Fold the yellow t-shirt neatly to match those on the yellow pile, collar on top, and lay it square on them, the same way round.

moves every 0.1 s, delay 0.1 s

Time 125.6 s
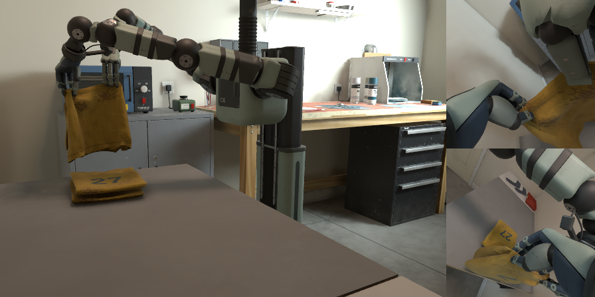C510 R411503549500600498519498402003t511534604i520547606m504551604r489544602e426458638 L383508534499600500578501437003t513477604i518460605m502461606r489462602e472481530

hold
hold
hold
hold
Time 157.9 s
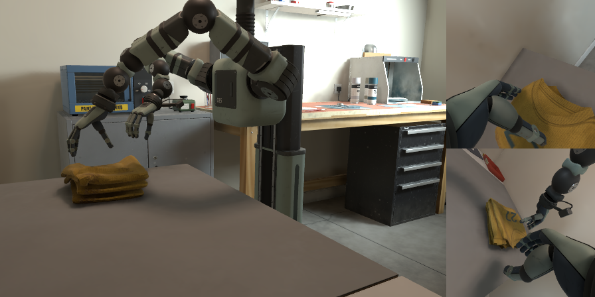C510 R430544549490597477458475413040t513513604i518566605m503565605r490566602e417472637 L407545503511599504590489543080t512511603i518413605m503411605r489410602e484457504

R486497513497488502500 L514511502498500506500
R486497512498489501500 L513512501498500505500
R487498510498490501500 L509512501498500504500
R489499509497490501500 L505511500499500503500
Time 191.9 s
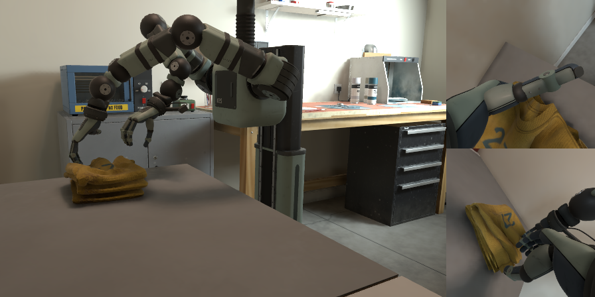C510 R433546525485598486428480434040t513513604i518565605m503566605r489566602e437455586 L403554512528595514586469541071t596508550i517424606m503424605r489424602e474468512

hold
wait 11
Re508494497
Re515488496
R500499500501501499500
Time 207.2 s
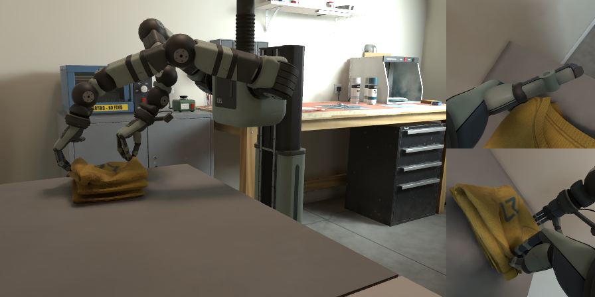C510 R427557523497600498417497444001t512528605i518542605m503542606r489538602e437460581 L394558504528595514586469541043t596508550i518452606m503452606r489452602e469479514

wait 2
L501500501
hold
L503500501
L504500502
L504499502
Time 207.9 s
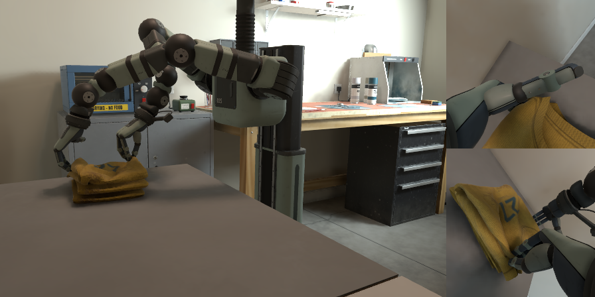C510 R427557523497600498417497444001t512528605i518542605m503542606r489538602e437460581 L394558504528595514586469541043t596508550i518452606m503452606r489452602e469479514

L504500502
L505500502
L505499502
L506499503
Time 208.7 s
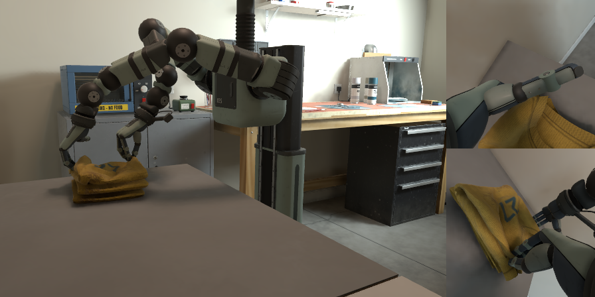C510 R427557523497600498417497444001t512528605i518542605m503542606r489538602e437460581 L397558506528595514586469541043t596508550i518452605m503452606r489452602e471476512

L505499502
L504500502
L504500502
hold
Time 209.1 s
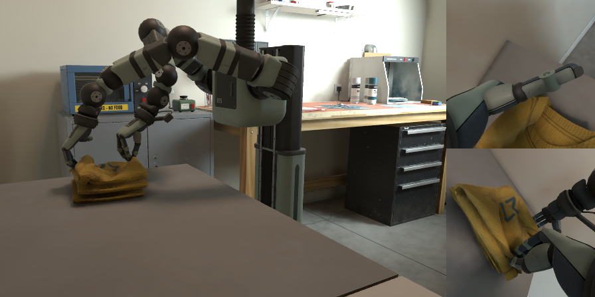C510 R427557523497600498417497444001t512528605i518542605m503542606r489538602e437460581 L398558507528595514586469541043t596508550i518452605m503452606r489452602e471474512

L503500501
hold
L502500501
hold
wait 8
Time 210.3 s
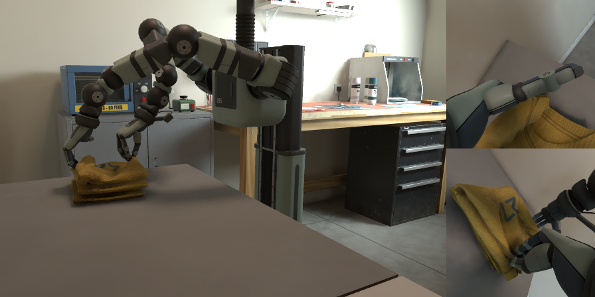C510 R427557523497600498417497444001t512528605i518542605m503542606r489538602e437460581 L399558507528595514586469541043t596508550i518452605m503452606r489452602e472474512

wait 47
L502498501
L502497501
L501495501
L500494502
L500494502499500500500
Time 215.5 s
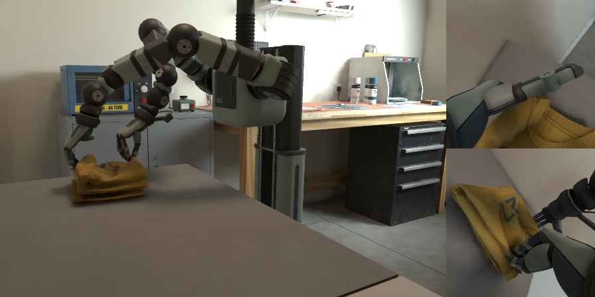C510 R427557523497600498417497444001t512528605i518542605m503542606r489538602e437460581 L399558507528595514586469541043t596508550i518452605m503452606r489452602e472473512

L498494501
L494493500
L492493499
L491493499
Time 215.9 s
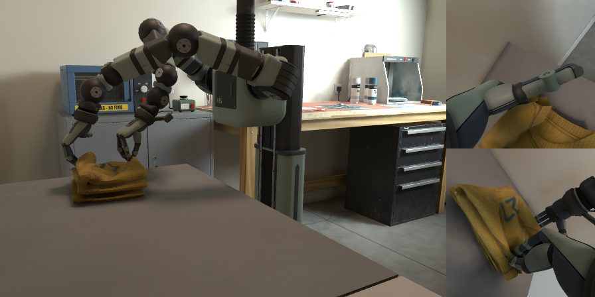C510 R427556523497600498417497444001t512528605i518542605m503542606r489538602e437460581 L398555508528595513586469541043t596508550i518452605m503452606r489452602e472473514

L491492499
L491491498
L492490498
L495489499
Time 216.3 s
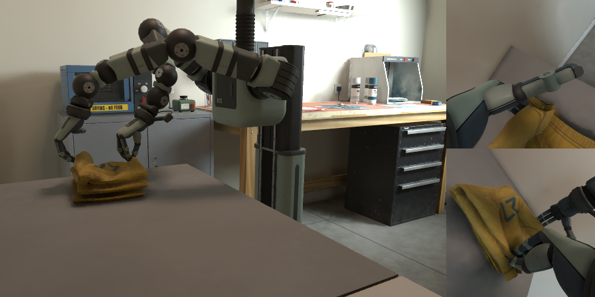C510 R427557523497600498417497444001t512528605i518542605m503542606r489538602e437460581 L393552507528595513586469541043t596508550i518452605m503452606r489452602e470476516

L499489500
L502490501
L504491502
L504491502
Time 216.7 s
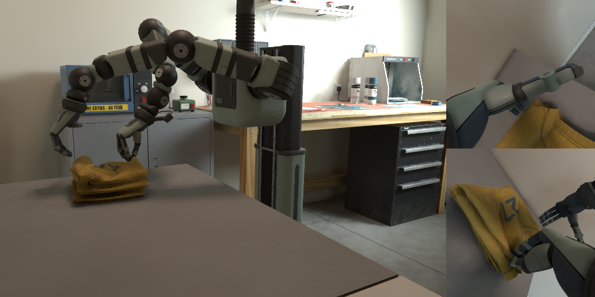C510 R427557523497600498417497444001t512528605i518542605m503542606r489538602e437460581 L391548506528595513586469541043t596508550i518452605m503452606r489452602e469476518

L504492501
L504495501
hold
hold
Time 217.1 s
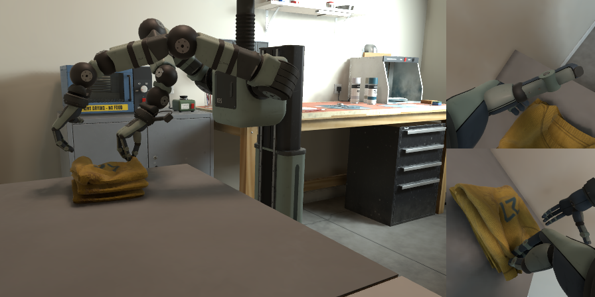C510 R427557523497600498417497444001t512528605i518542605m503542606r489538602e437460581 L393544507528595513586469541043t596508550i518452605m503452606r489452602e471473518

hold
L505500503
L509500506
L512499507
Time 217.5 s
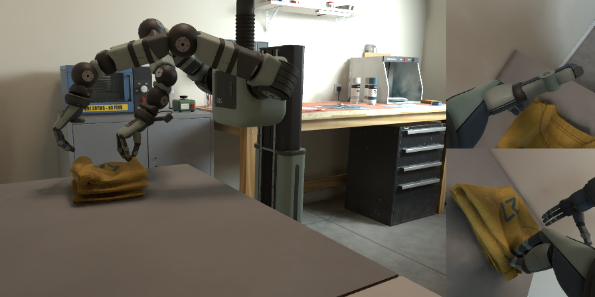C510 R427557523497600498417497444001t512528605i518542605m503542606r489538602e437460581 L394545508528595513586469541043t596508550i518452605m503452606r489452602e471472517

L512499507
L512500507
L512501507
L512502507
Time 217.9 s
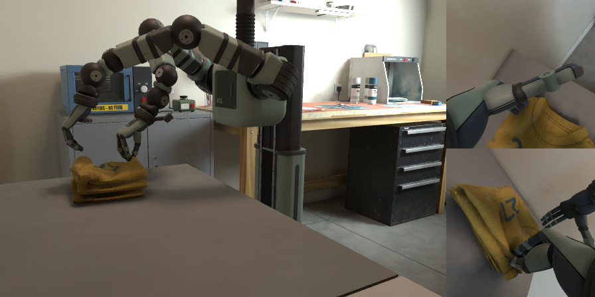C510 R427556523497600498417497444001t512528605i518542605m503542606r489538602e437460581 L398545511528595513586469541043t596508550i518452605m503452606r489452602e474467516

L512504507
L511507506
L508510505
L504510503
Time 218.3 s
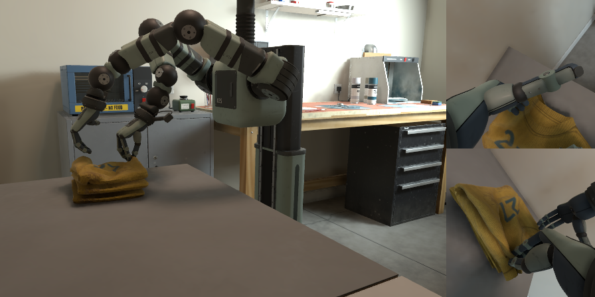C510 R427556523497600498417497444001t512528605i518542605m503542606r489538602e437460581 L403547514528595513586469541043t596508550i518452605m503452606r489452602e476464514

L501510501
L498509500
L497507500
L497506500
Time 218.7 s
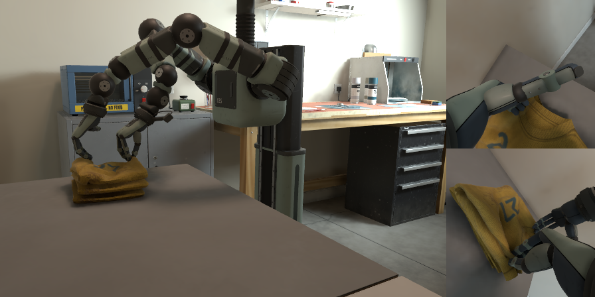C510 R427557523497600498417497444001t512528605i518542605m503542606r489538602e437460581 L402552514528595513586469541043t596508550i518452605m503452606r489452602e474466514

L497505499
L497504498
L497502498
L497502499
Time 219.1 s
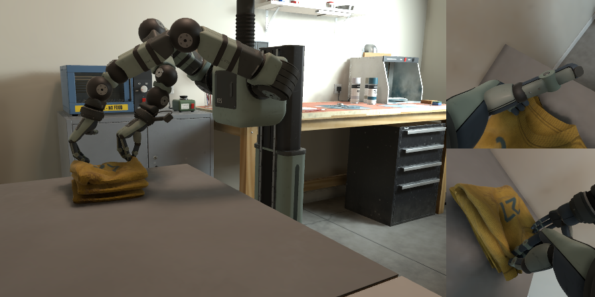C510 R427557523497600498417497444001t512528605i518542605m503542606r489538602e437460581 L400554513528595513586469541043t596508550i518452605m503452606r489452602e473469515

L498501500
L499500500
hold
hold
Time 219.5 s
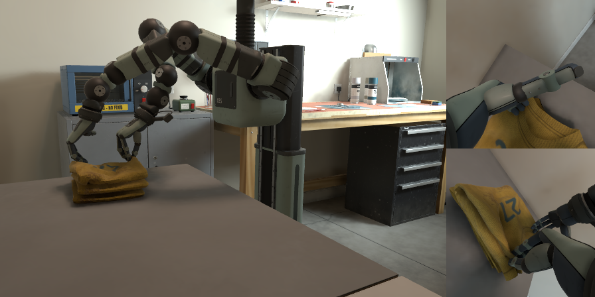C510 R427557523497600498417497444001t512528605i518542605m503542606r489538602e437460581 L399555513528595513586469541042t596508550i518452605m503452605r489452602e472471515

hold
R500500500 L501500500
Rt501511496i499496498m500498498r500505501 L501501500
R501500501t501500498i500510501m500510500r499512501 L501502500
R502500501t500491499i500516500m500516499r500519501
R502499501t500488500i499518500r500517499 L501501501
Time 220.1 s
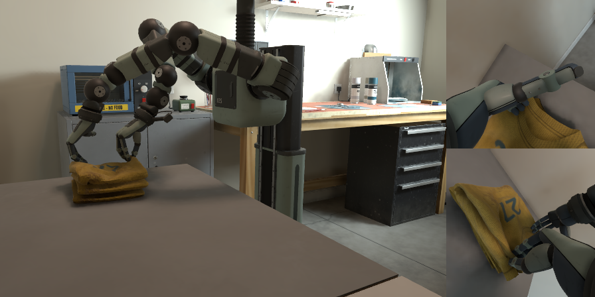C510 R427557523497600498417497444003t512529605i518544606m503544606r489543603e437460581 L399555513528595513586469541042t596508550i518452605m503453605r489452602e472471515

R502497501m500511499r501511499 L501500501
R502495501t500496500i500505500m500505500r501506499 L501497500
R501494501 L501495500
R501493502 L501493500
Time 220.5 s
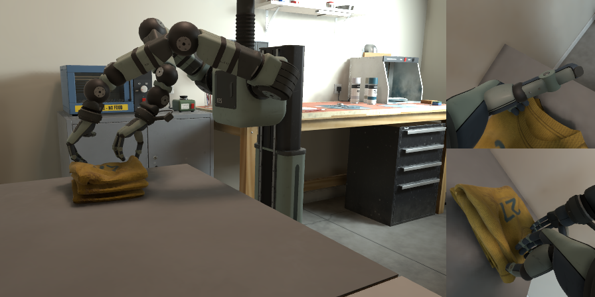C510 R427556523497600498417497444030t512518605i517561606m503560605r489560602e437459582 L399555513528595513586469541042t596508550i518452605m503453605r489452602e472471515

R502491502 L501492500
R502490502 L500491500
R502490502499499501500 L500490500
R502491502 L501489500
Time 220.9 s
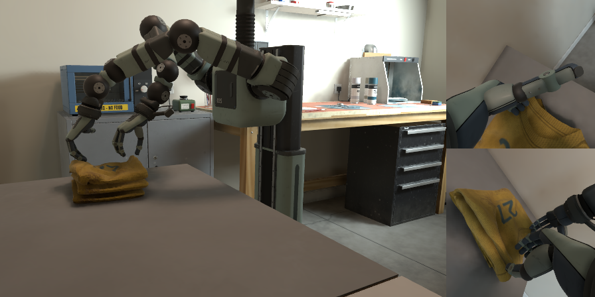C510 R427553524497600498417497444030t512518604i518561606m503560605r490561602e437457584 L399553513528595513586469541042t596508550i518452605m503452605r489452602e472470515

R502490503499499501500 L501489500
R502490503499498501500 L501490500
R502492503 L501490500
R502492503500499501500 L500491500
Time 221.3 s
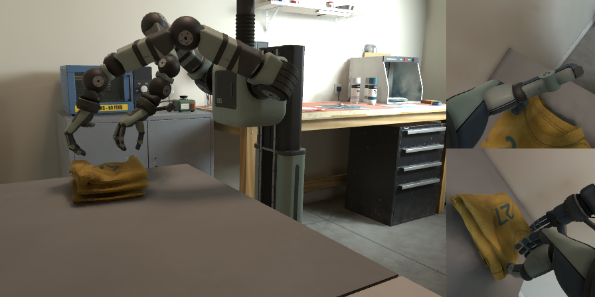C510 R428548525496600496419495442030t512518604i518561606m503560605r490561602e438454586 L399548512528595513586469541042t596508550i518452605m503452605r489452602e473468516

R503493502500499501500 L500492500
R503495502499499501500 L501493500
R502495502499499501500 L501493500
hold
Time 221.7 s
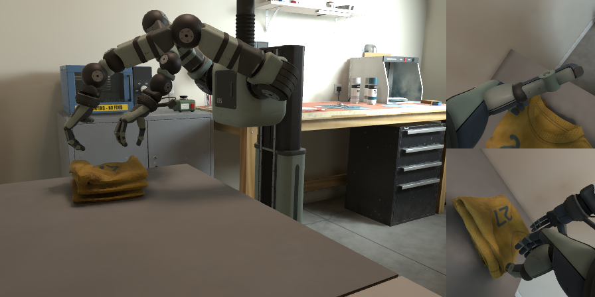C510 R429546526495600496420493441030t512518604i518561606m503560605r490561602e439452588 L398544512528595513586469541042t596508550i518452605m503452605r489452602e474466516

hold
hold
Rt501506501i500503500m500503500r500504500
Rt500506500i499505500m500505501r500505501
Rt500507500i499505500m501505501r501505501
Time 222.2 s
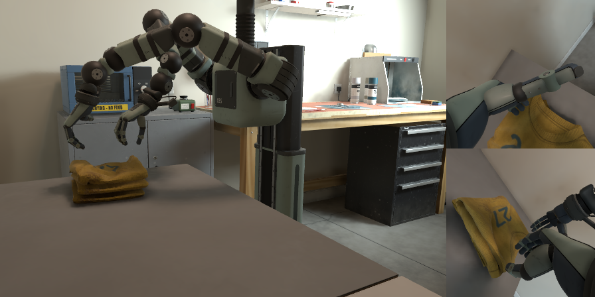C510 R429545526494600495420493441030t512518604i518561606m503561605r490561602e439451589 L398544512528595513586469541042t596508550i518452605m503452605r489452602e474466517

Rt501508499i499505500m501505501r500505500
Rt501508499i500505500m500505501r500505500
Rt501508499i500505500m500505501r500505500
Rt501508499i500505500m500505501r500505500
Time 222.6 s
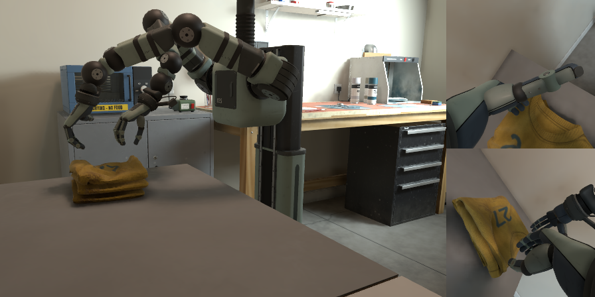C510 R429545526494600495420493441027t513529604i517568606m504568607r490569603e439451589 L398544512528595513586469541042t596508550i518452605m503452605r489452602e474466517

Rt501508498i500505500m500505500r500505500
Rt501508498i500505500m500506500r500505500
Ri501505499m500506500r500505500
Ri501505499m500506500r500505500
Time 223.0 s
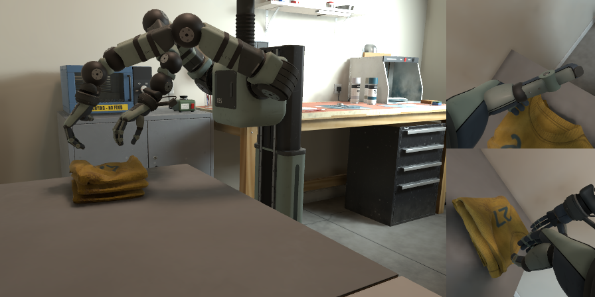C510 R429545526494600495420493441024t515537603i517573606m504573608r490574603e439451589 L398544512528595513586469541042t596508550i518452605m503452605r489452602e474466517

Ri500505499m500506500r500505499
Rm500506500r500505499
R504500501499499501500i500503500m500506500r499505499
R507501502498498503500m500506499r499505499
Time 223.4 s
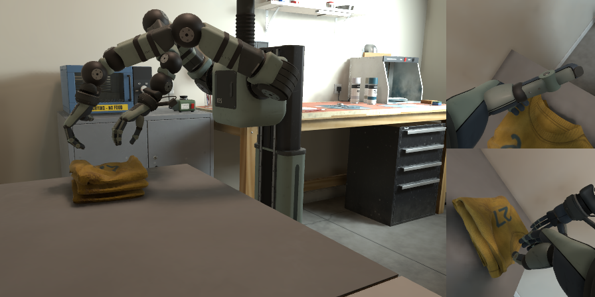C510 R429545526494600495420493441027t515541602i518579605m504581608r490581602e439451589 L398544512528595513586469541042t596508550i518452605m503452605r489452602e474466517

R508502503497498504500i500502500m500506499r500505499 L502499500
R508503503497498504500i500502500m500505499r500504499
R508504503497498504500i500502500m500505499r500503500
R508505503497498504500i500502500m500505499r500502500
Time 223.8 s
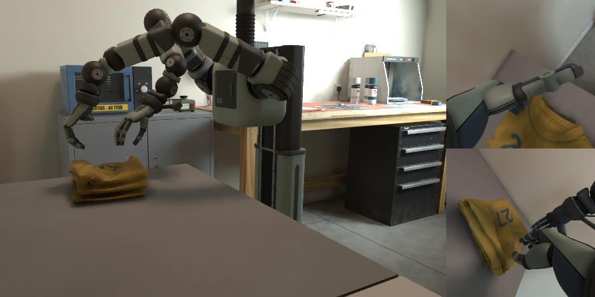C510 R431546527490599491422486439032t515541602i518583605m504589607r489587601e441451586 L398543512528595513586469541042t596508550i518452605m503452605r489452602e474466516

R508506503496498505500i500502500m500504499r500502500
R508506503496498506500i500502500m500504499r500502500
R507507503496498505500i500503499m500503498r500502500
R505509503496497504500i500503499r500502500
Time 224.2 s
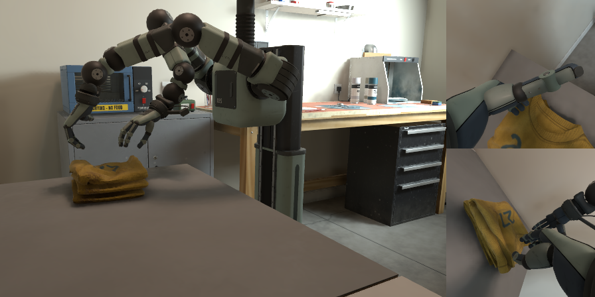C510 R434549528483597485426477437037t515541602i518586605m504595606r489590601e444452581 L398544512528595513586469541042t596508550i518452605m503452605r489452602e474466516

R504511502497498503500r500502500
R504512502499499502500r500502499
R503512502499499502500r500503499e497514489
R502510501498499502500e493516491
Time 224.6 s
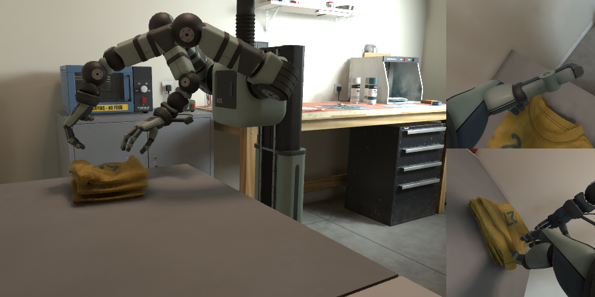C510 R436553528479596481429471436039t515541602i518588604m504596604r489593601e447456575 L398544512528595513586469541042t596508550i518452605m503452605r489452602e474466516

R500508500498500502500r500501500e493516493
R498506499498500503500r500501500e495514494
R496504498497500503500
R494503497497500503500
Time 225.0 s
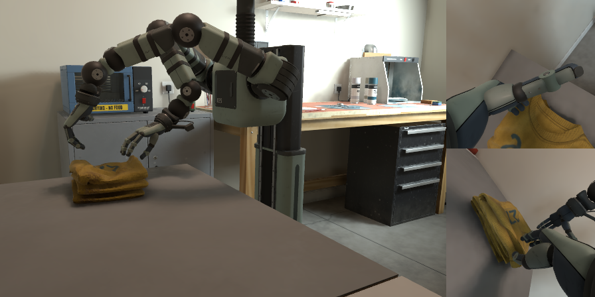C510 R435557528476594478430467436039t515541602i518588604m504597604r489595600e445463571 L398544512528595513586469541042t596508550i518452605m503452605r489452602e474466516

R494502496498500503500
R494502496498500503500
R495502497498500502500
R495502498498500502500
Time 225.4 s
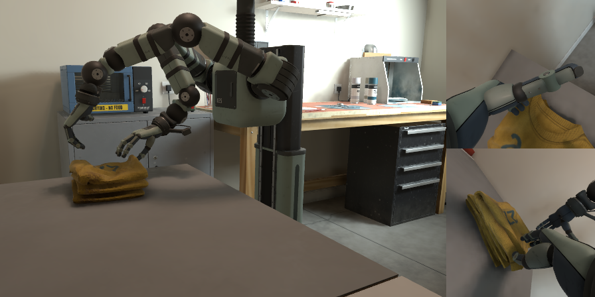C510 R432558526471592474432462438039t515541602i518588604m504597604r489596600e445466569 L398544512528595513586469541042t596508550i518452605m503452605r489452602e474466516

R495501498498500502500
R496501498498500502500
R497501498498500502500
R498500498
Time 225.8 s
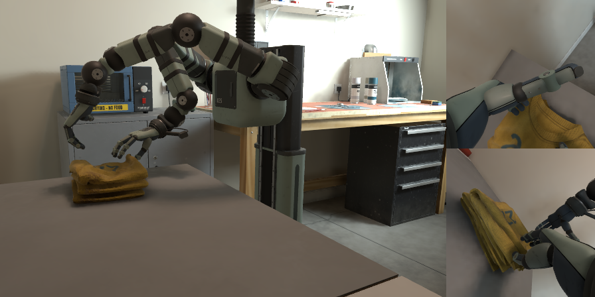C510 R429559525469591472433458439039t515541602i518588604m504597604r489596600e445468568 L398544512528595513586469541042t596508550i518452605m503452605r489452602e474466516

hold
hold
R501500501
hold
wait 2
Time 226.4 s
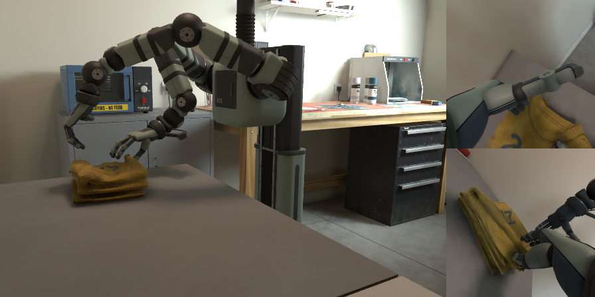C510 R428560524468590471434457439039t515541602i518588604m504597604r489596600e445468568 L398544512528595513586469541042t596508550i518452605m503452605r489452602e474466516

R500500500
R499500500
R499500500
R500501500
R499501500
